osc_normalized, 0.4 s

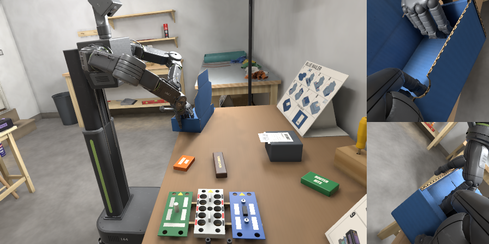R 411 -106 892, 4 -3 -100, -6 100 -3, 2, tips 15 33 103, 15 49 105, 3 46 103, -10 44 100, -23 46 92. L 403 36 878, -8 6 -100, -80 59 10, 69, tips 12 -2 106, 18 -79 107, 3 -88 104, -10 -82 102, -23 -82 89. Base. Camera 619 -1187 1360, -16 91 -38, 99 14 -10

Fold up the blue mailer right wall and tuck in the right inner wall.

[-0.009, 0.006, -0.005, -0.069, -0.354, 0.009, 1.00, 0.000, 0.000, 0.000, 0.000, 0.000, 0.000, 0.000, 0.000, 0.000, 0.000, 0.000, 0.000, 0.000, 0.000, 0.000, 0.004, -0.002, 0.000, 0.000, 0.000, 0.000, -0.68, 0.000, 0.000, 0.000, 0.000, 0.000, 0.000, 0.000, 0.000, 0.000, 0.000, 0.000, 0.000, 0.000, 0.000, 0.000, 0.000, 0.000, 0.000]
